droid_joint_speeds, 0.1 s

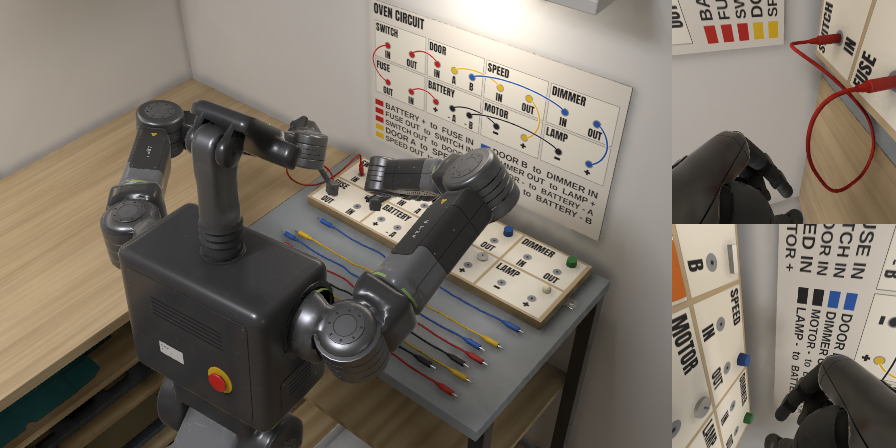R joints 114 10 -124 92 56 -98 63, 568 -167 125, 2 -82 -57, 100 1 3, 5, tips 15 32 125, 16 61 126, 6 44 74, -10 40 66, -21 39 59. L joints 96 40 -98 104 27 -103 40, 567 306 127, 4 82 -57, -100 3 -3, 4, tips 15 -33 124, 15 -61 125, 7 -44 74, -10 -40 66, -21 -39 59. Torso joints 225. Base. Camera -581 -671 1186, 61 45 -65, 56 -82 -5

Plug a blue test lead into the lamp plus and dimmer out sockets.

[0.03, 0.05, 0.00, 0.09, -0.01, -0.01, 0.05, 0.95, 0.000, 0.000, 0.000, 0.000, 0.000, 0.000, 0.000, 0.000, 0.000, 0.000, 0.000, 0.000, 0.000, 0.000, 0.000, 0.01, -0.01, 0.00, 0.06, 0.00, -0.07, 0.02, 0.95, 0.000, 0.000, 0.000, 0.000, 0.000, 0.000, 0.000, 0.000, 0.000, 0.000, 0.000, 0.000, 0.000, 0.000, 0.000, 0.001, -0.039, -0.035, -0.06]
